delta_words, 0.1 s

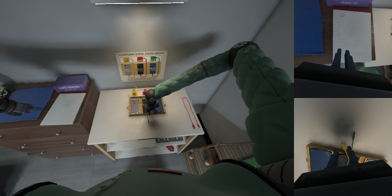R 38 747 458, 3 100 -5, -86 0 -51, 28. L -664 543 362, 8 88 47, 99 -1 -16, 13. Base. Head -6 50. Camera 1610, 0 77 64, 100 0 0

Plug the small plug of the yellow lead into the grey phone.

R down 3 near 2 tipaway 2 cw 1 tipleft 1 close 7 L right 0 B500500500
